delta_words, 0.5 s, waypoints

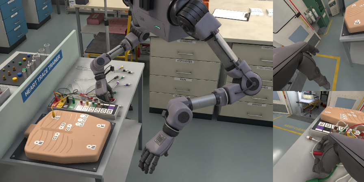R -150 1044 1454, 47 88 0, -20 11 -97, 16, tips 16 24 109, 23 68 109, 5 44 74, -11 40 66, -27 38 59. L 64 904 854, 0 100 0, 83 0 55, 96, tips 15 12 123, 26 -105 124, 5 -106 125, -16 -106 122, -40 -102 103. Base. Camera 1044, 0 56 83, 100 1 0

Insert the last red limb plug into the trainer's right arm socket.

R left 2 near 1 cw 1 tipright 1 close 12t501509497i499493498m500500495r500500495l500500496 L right 0 B500500500
